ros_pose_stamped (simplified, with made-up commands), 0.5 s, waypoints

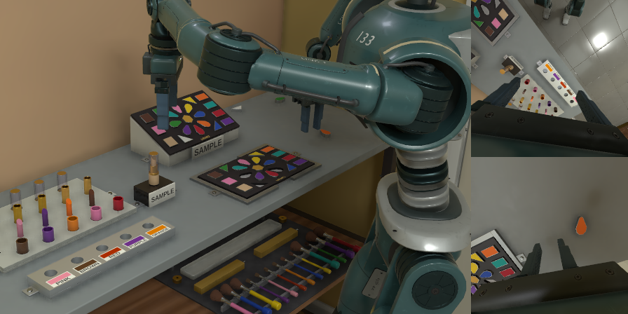R 171 -529 889, 1 0 -100, -76 -65 -1, 33. L 480 17 1125, 0 0 -100, 0 100 0, 110. Base. Camera 283 1395 1672, 4 -91 -42, -100 -6 3
right_pose: {position: {x: 0.1705, y: -0.5294, z: 0.8889}, orientation: {x: -0.908, y: 0.420, z: -0.006, w: 0.004}}
right_gripper: {position: 0.0325}
left_pose: {position: {x: 0.4805, y: 0.0166, z: 1.1252}, orientation: {x: -0.001, y: 1.000, z: 0.000, w: 0.000}}
left_gripper: {position: 0.1100}
base: {forward: 0.0000, left: 0.0000, turn_left: 0.000}

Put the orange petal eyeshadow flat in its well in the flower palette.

right_pose: {position: {x: 0.1209, y: -0.5803, z: 0.8745}, orientation: {x: -0.893, y: 0.450, z: -0.003, w: 0.002}}
left_pose: {position: {x: 0.4806, y: 0.0168, z: 1.1245}, orientation: {x: -0.001, y: 1.000, z: 0.000, w: -0.001}}
base: {forward: -0.0005, left: 0.0002, turn_left: 0.000}
